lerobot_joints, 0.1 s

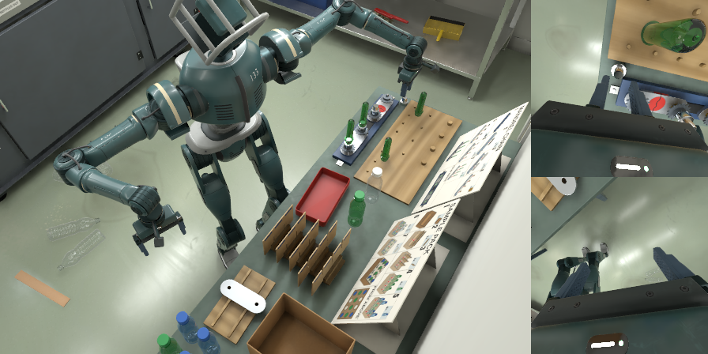R joints 65 87 -54 114 -87 100 -153, 356 -419 199, 0 0 -100, 0 -100 0, 110. L joints 84 107 -101 81 94 -74 -6, 228 678 72, 0 0 -100, 34 -94 0, 34. Torso joints 431. Base. Camera 1091 -471 1350, -52 29 -80, 55 83 -6
{"right_j1.pos": 64.7, "right_j2.pos": 86.9, "right_j3.pos": -54.2, "right_j4.pos": 114.4, "right_j5.pos": -86.8, "right_j6.pos": 100.1, "right_j7.pos": -152.5, "right_grip.pos": 100, "left_j1.pos": 84.2, "left_j2.pos": 107.1, "left_j3.pos": -100.6, "left_j4.pos": 81.5, "left_j5.pos": 93.9, "left_j6.pos": -74.4, "left_j7.pos": -6.1, "left_grip.pos": 31, "t1.pos": 431.1, "forward.pos": 0.0, "left.pos": 0.0, "turn_left.pos": 0.0}

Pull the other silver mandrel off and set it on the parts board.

{"right_j1.pos": 64.8, "right_j2.pos": 86.9, "right_j3.pos": -54.1, "right_j4.pos": 114.4, "right_j5.pos": -86.8, "right_j6.pos": 100.2, "right_j7.pos": -152.6, "right_grip.pos": 100, "left_j1.pos": 84.5, "left_j2.pos": 111.1, "left_j3.pos": -93.4, "left_j4.pos": 91.9, "left_j5.pos": 91.4, "left_j6.pos": -81.6, "left_j7.pos": 0.7, "left_grip.pos": 31, "t1.pos": 430.6, "forward.pos": -0.2, "left.pos": -0.1, "turn_left.pos": 0.0}
